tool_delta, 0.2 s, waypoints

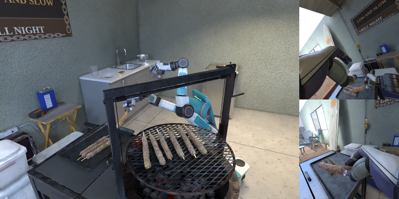R -197 595 1261, -27 66 -70, -96 -24 14, 12, tips 15 32 123, 23 59 122, 7 59 124, -8 30 76, -17 32 68. L 18 323 1264, -61 76 23, 79 61 7, 45, tips 15 -17 122, 23 -77 123, 6 -78 123, -9 -31 78, -18 -32 71. Camera 781, -2 38 93, 100 4 0

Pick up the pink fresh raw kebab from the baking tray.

R505463469513508491488t500506498i500500500m500496499r500500499l500501500 L500500500500500500499t500500500i500500500m500501499r500500500l500500501
